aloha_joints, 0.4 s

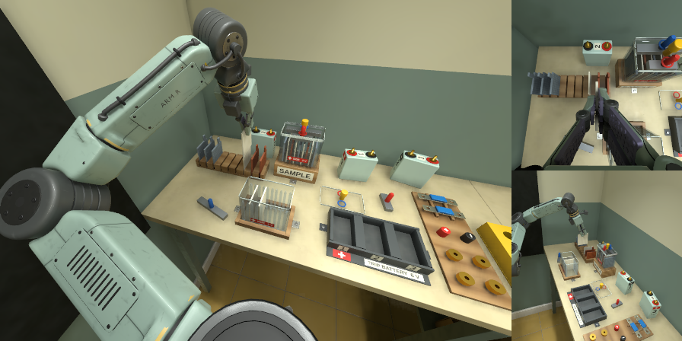R joints -60 102 56 107 -98 -96 148, 730 8 231, 42 -15 -89, -34 -94 -1, 3. Torso joints 610. Base. Head -2 42. Camera 240 -3 496, 74 -3 -67, -3 -100 0
[-1.042, 1.775, 0.976, 1.865, -1.702, -1.675, 2.580, 0.03, 0.610, 0.000, 0.000, 0.000, -0.034, 0.731]

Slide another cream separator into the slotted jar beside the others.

[-1.119, 1.777, 0.856, 2.145, -1.801, -1.685, 2.347, 0.00, 0.610, 0.000, 0.000, 0.000, -0.034, 0.731]
